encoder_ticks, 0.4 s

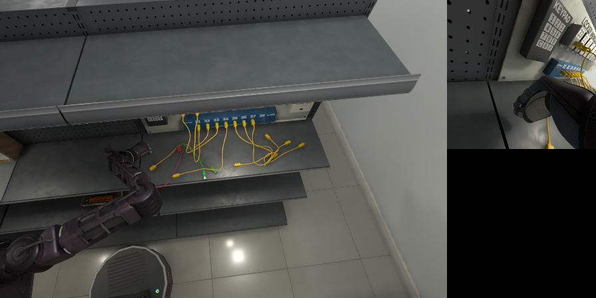R joints 95 82 -118 115 25 -64 121, 480 -418 1096, 37 4 -93, 53 -83 17, 0, tips 12 34 104, 18 42 105, 3 42 105, -11 42 102, -23 44 92. Torso joints 836. Base. Camera -126 -645 2001, 48 -13 -87, -28 -96 -1
3125,2978,711,3356,2337,1324,3426,0,12,34,104,18,42,105,3,42,105,-11,42,102,-23,44,92,836,0,0,2048

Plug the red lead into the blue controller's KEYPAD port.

3132,2985,721,3342,2370,1310,3417,17,12,22,105,19,58,107,3,56,106,-11,54,102,-24,57,92,836,0,0,2048
